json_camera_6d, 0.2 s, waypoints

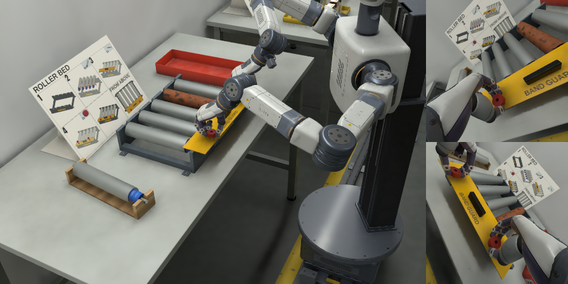R 107 -164 1729, 5 79 61, -100 7 0, 21, tips 17 27 124, 29 62 124, 8 64 124, -10 40 61, -21 40 55. L -3 -31 1562, 6 79 61, 93 18 -33, 22, tips 15 -28 124, 24 -66 125, 6 -66 124, -10 -40 60, -21 -40 55. Base. Camera 1032, -5 -79 -60
{"right": {"position": [0.107, -0.164, 1.729], "rotation": [0.043, 0.607, -0.793, -0.998, 0.067, -0.003], "gripper": 0.021, "thumb": [0.017, 0.027, 0.124], "index": [0.029, 0.062, 0.124], "middle": [0.008, 0.064, 0.124], "ring": [-0.010, 0.040, 0.061], "little": [-0.021, 0.040, 0.055]}, "left": {"position": [-0.003, -0.031, 1.562], "rotation": [0.373, -0.580, 0.724, 0.926, 0.182, -0.330], "gripper": 0.022, "thumb": [0.015, -0.028, 0.124], "index": [0.024, -0.066, 0.125], "middle": [0.006, -0.066, 0.124], "ring": [-0.010, -0.040, 0.060], "little": [-0.021, -0.040, 0.055]}, "base": [0.000, 0.000, 0.000]}

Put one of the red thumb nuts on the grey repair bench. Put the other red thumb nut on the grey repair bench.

{"right": {"position": [0.106, -0.165, 1.728], "rotation": [0.455, 0.522, -0.722, -0.889, 0.317, -0.332], "gripper": 0.006, "thumb": [0.019, 0.065, 0.107], "index": [0.021, 0.046, 0.118], "middle": [0.005, 0.047, 0.116], "ring": [-0.010, 0.040, 0.058], "little": [-0.020, 0.040, 0.054]}, "left": {"position": [-0.004, -0.032, 1.562], "rotation": [-0.057, -0.601, 0.797, 0.997, -0.080, 0.011], "gripper": 0.007, "thumb": [0.018, -0.045, 0.119], "index": [0.022, -0.056, 0.123], "middle": [0.006, -0.059, 0.122], "ring": [-0.010, -0.040, 0.058], "little": [-0.021, -0.040, 0.053]}, "base": [0.000, 0.000, 0.000]}
